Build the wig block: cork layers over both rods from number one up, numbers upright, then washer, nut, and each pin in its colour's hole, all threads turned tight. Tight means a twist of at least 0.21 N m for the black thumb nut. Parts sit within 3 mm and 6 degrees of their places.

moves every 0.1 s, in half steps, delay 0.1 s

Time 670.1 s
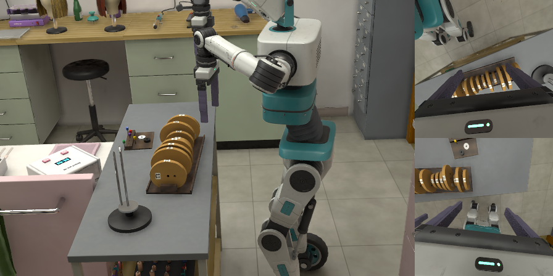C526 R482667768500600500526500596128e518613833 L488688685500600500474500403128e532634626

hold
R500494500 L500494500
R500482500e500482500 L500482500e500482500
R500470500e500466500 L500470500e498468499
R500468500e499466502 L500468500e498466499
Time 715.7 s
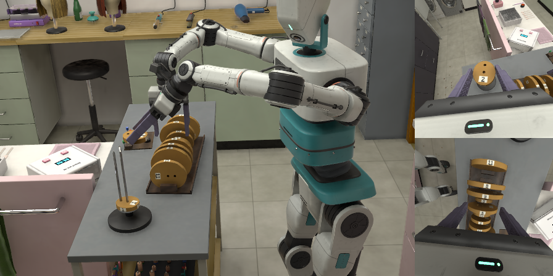C526 R454706682500600500400500509096e487635749 L433671611430572507511501599066e537618558

R499556497 L445508494495500497500
R500570500e496524500 L464510494
R500576500e495526497 L485516498
R500578500e495530497 L496518500
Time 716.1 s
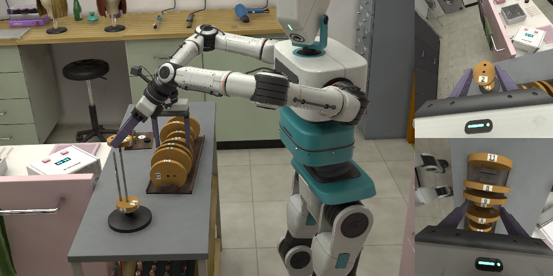C526 R453720682500600500400500509096e486640749 L420673610433574504511504599066e529621565

R500578500 L500520500
R500566500 L500518500
R500544500 L500514500
R500524500
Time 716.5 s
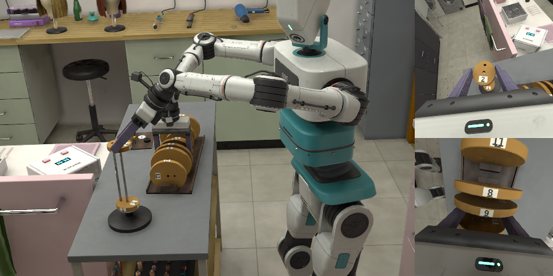C526 R454736682500600500400500509096e485647747 L420677610432574504511504599066e528623565

L502502501
hold
hold
R500500500500500500470
hold
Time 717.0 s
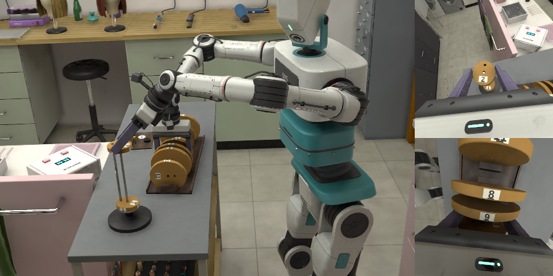C526 R454738682500600500400500509096e484649747 L420678609432573504511504599066e528623565

hold
hold
hold
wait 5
L499504502
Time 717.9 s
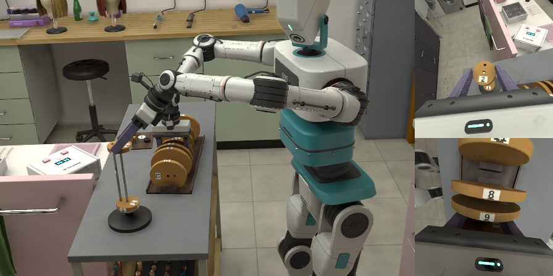C526 R454738682500600500400500509079e484649747 L420678609432573504511504599066e528623565

L499510502
L499524502
R500498500 L501536503e497506501
R500482500 L500552500505500503500
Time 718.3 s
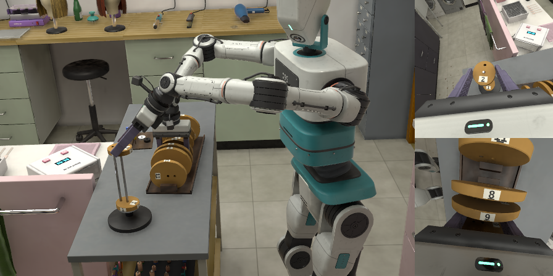C526 R454738682500600500400500509079e484649747 L420681609432573504511504599066e528624565

R499460502 L500566500509500505500
R498430499 L500584500508500502500
R500406500e507454507 L500594500
R500394500e510446506 L502600501
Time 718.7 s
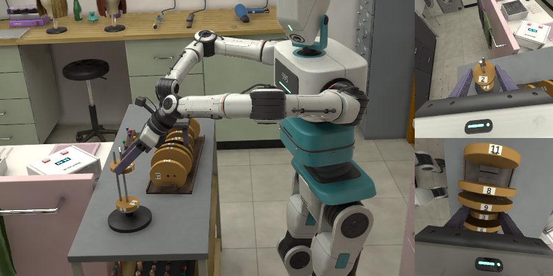C526 R453726682500600500400500509079e485645748 L420697609431572507510500599066e527630562

R501396498498500499500 L502600501
R501410494497494498500 L500590500
R502426485496488500500 L500576500e490540505
R502448473491480499500 L500552500e491528506
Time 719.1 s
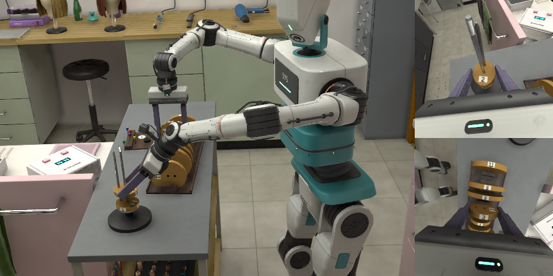C526 R454704681500600498400500505079e487635750 L420718609431572507510500599066e524641563

R505468465487474499500 L502530501e495514504
R505482461484470499500 L500514500e500506500
R506488456482468498500 L500506500500500500516
R507488455482468498500
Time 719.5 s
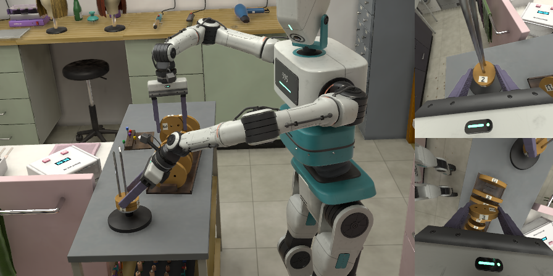C526 R455698673502599488401501484079e487634748 L420724609430571507510500599066e523645564

R507488455482468498500
R507488455482466498500
R508490456482466498500 L503500499
R507488458482468498500e493508484 L513486498
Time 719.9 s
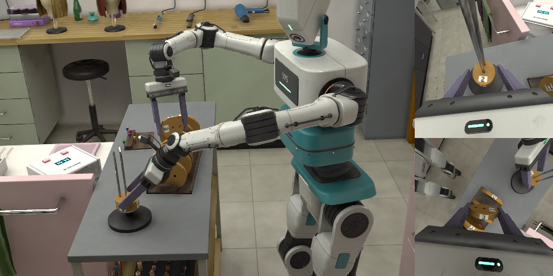C526 R457695663509597476409498459079e486637746 L420724610431572508510500599082e523645564

R507488458482468498500e495506485 L526470495
R507488458481468500500 L548450494499502502500
R508488456480468502500 L565432493497504501504
R508486456480470502500 L573424496494510501500e551448456
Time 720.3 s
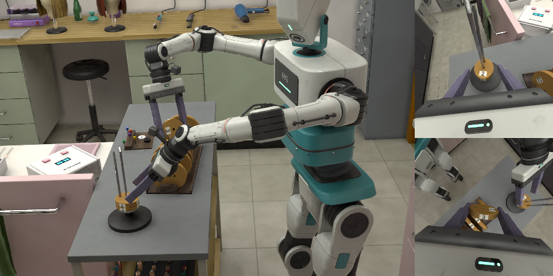C526 R458692653517593466422492438079e484639742 L429716609430571508511500599082e527641559

R507486458481470505500 L575424499491516504500e556446459
R507488458480470506500 L576424502487522506500e562448461
R507486458478472505500 L575424504484528507500e568450462
R507486458477472507500 L576424507483532508500e571458464
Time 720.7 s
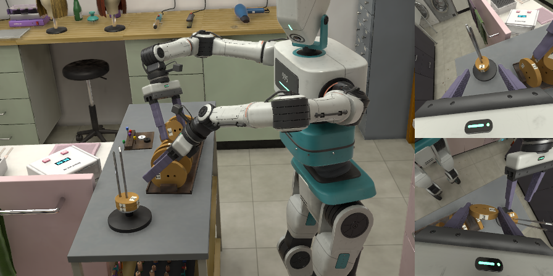C526 R460690645522588458436481425079e482643737 L443701609429569511522507597086e540630549

R507488458476474509500 L575422508483532508500e575464466
R507486458476474509500 L575422508482530510500e577468470
R506486456478474510500 L576424507481530512500e580474474
R506486456477474511500 L576426507481532512500e584482474
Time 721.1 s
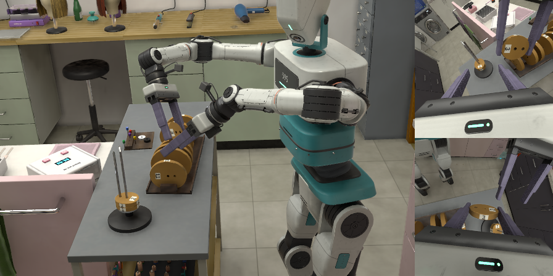C526 R462686634528580447457461418079e481646734 L462681611427565520545524586086e556622542

R508486456475474510500 L571428506482530510500
R507486458473476509500 L554444507486522508500
R506486459475476510500 L535464505489518507500
R506486459475476510500 L515482502478524510500
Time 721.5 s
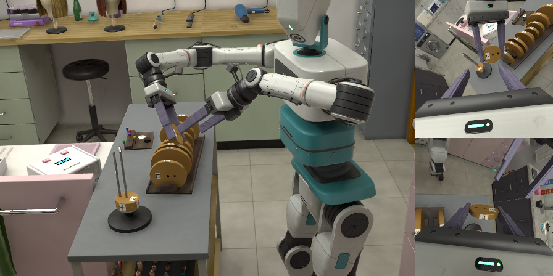C526 R464683625534571439477443421079e481651728 L476667612426562526558538572086e572619537

R507486458475474510500 L504494500464532513500
R506486459475474510500 L500500500452542517500
R507486462477476511500 L500500500442548521500e502492504
R507490469480482509500 L500500500440550524500
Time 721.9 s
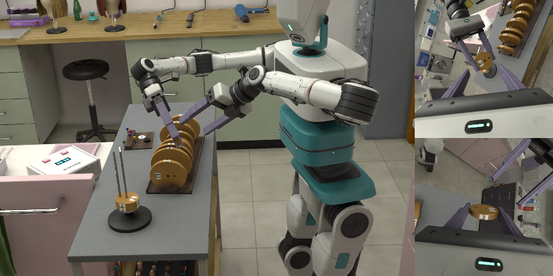C526 R465680616542562433497427431079e481655721 L477666612427562528568563539086e575620536

R504494482488490504500 L500498500440552524500
R501496491494496501500 L500500500440552522500e502490504
L500500500440550522500
L500500500447544521500
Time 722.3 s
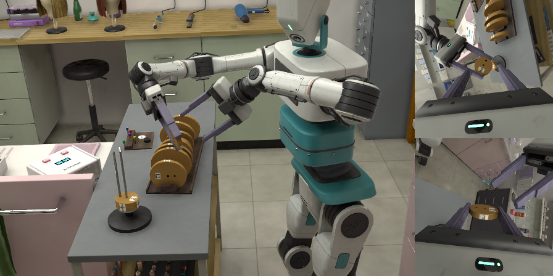C526 R466678612545558432505422437079e481657716 L477666612427562528559578479086e576618537

L500500500457536516500
L498500499476520509500
hold
hold
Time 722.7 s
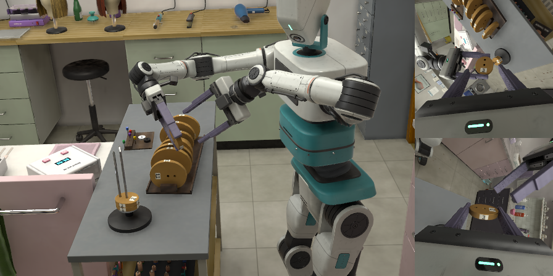C526 R466678612545558432504422437079e481657716 L477666612427562527543574447086e576618537

L502500501500500500500
L500502500
L493506503
R500500500500498500500 L485512505
L473522509
L463532515e457490516
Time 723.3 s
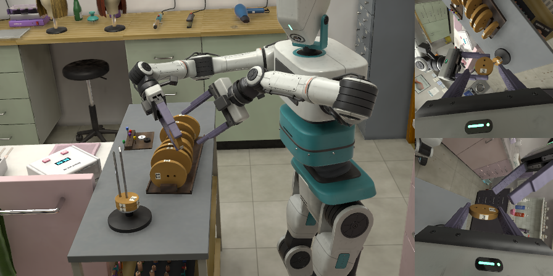C526 R466678612545558432505422437079e481657716 L475667613427562527543573447086e574617538

L459536517e451492519
L460534515e452498517
L470526510e465502511
L482516506499500502500e480504506
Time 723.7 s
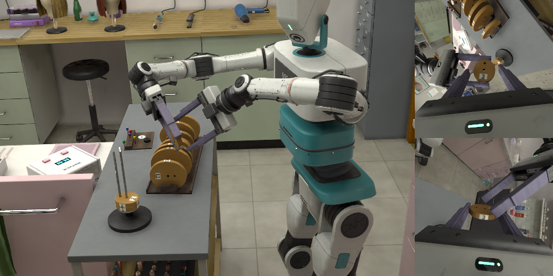C526 R466678612545558432505422437079e481657715 L467675616427562527543573447086e563616542

L493506503e492502502
hold
hold
L500502500500500500471
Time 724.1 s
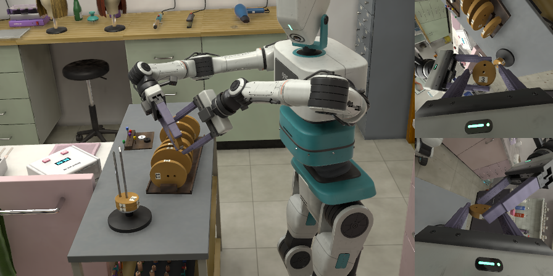C526 R466678612545558432505422437079e481657715 L464677617426562527542573447086e560616543

hold
hold
hold
L498500499
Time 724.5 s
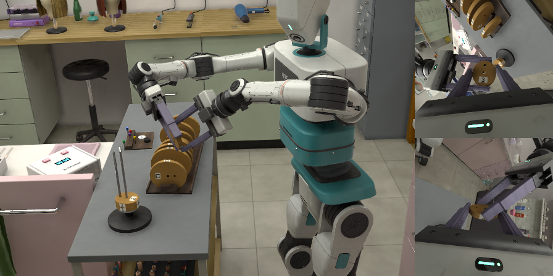C526 R466678612545558432505422437079e481657715 L464677617426562527542573447070e560616543

hold
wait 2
R502500501500500500521
hold
hold
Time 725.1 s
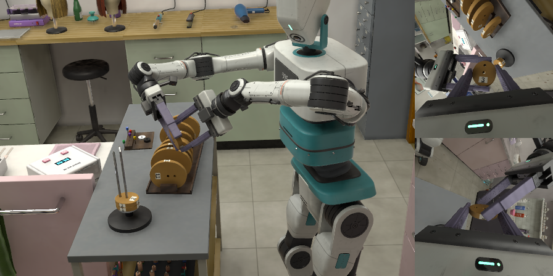C526 R466678612545558432505422437079e481657715 L464677617426562527542573447070e560616543

L500500500
hold
hold
R494494506
R487484518
